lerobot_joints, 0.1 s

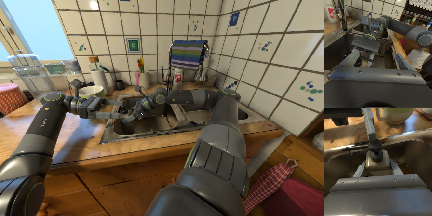R joints 3 90 123 -86 36 -3, 503 -343 -18, 68 48 -56, 58 -82 0, 62. L joints 87 -21 28 -90 99 -68, 470 -288 72, -68 -70 -22, -73 67 12, 110. Torso joints 628. Camera 105 -78 317, 48 -70 -54, -83 -56 0
{"right_j1.pos": 3.3, "right_j2.pos": 90.3, "right_j3.pos": 123.0, "right_j4.pos": -86.3, "right_j5.pos": 36.2, "right_j6.pos": -2.6, "right_grip.pos": 56, "left_j1.pos": 87.0, "left_j2.pos": -20.8, "left_j3.pos": 28.0, "left_j4.pos": -90.3, "left_j5.pos": 98.9, "left_j6.pos": -67.8, "left_grip.pos": 100, "t1.pos": 628.1}

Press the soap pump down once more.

{"right_j1.pos": 3.3, "right_j2.pos": 90.0, "right_j3.pos": 122.9, "right_j4.pos": -86.0, "right_j5.pos": 36.4, "right_j6.pos": -2.8, "right_grip.pos": 47, "left_j1.pos": 85.2, "left_j2.pos": -21.2, "left_j3.pos": 28.6, "left_j4.pos": -91.6, "left_j5.pos": 99.1, "left_j6.pos": -68.5, "left_grip.pos": 100, "t1.pos": 627.9}
